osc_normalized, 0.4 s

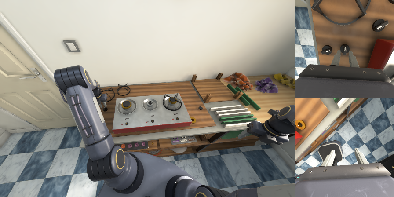R 384 -409 1025, 0 0 -100, -17 -99 0, 64. L 398 541 888, 0 0 -100, 42 -91 0, 26. Base. Head 19 48. Camera 47 26 1545, 63 22 -75, 33 -95 0

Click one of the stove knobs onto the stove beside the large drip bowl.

[0.000, 0.000, 0.000, 0.000, 0.000, 0.000, -0.16, 0.000, -0.004, -0.159, 0.017, -0.007, 0.014, 0.53, 0.000, 0.000, 0.000, 0.000, 0.000]
